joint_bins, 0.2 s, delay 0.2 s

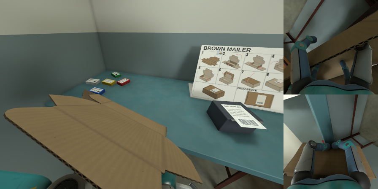R joints 34 8 -102 85 -44 -81 -12, 338 39 773, 91 28 -30, -40 79 -47, 14, tips 0 -11 118, 13 0 119, 0 16 119, -14 0 120. L joints 2 34 -71 106 -59 -67 9, 329 186 759, 92 2 -39, -2 100 -1, 91, tips 0 52 123, 52 0 123, 0 -52 123, -47 0 123. Torso joints 506. Base. Head 21 35. Camera 157 31 1117, 77 29 -57, 35 -94 0

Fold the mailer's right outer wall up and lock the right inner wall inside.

132 134 141 145 160 133 114 4 128 127 128 130 128 129 129 130 129 126 128 129 132 132 134 146 168 118 104 255 128 123 130 129 128 128 128 132 129 119 128 124 128 128 128 128 128 128
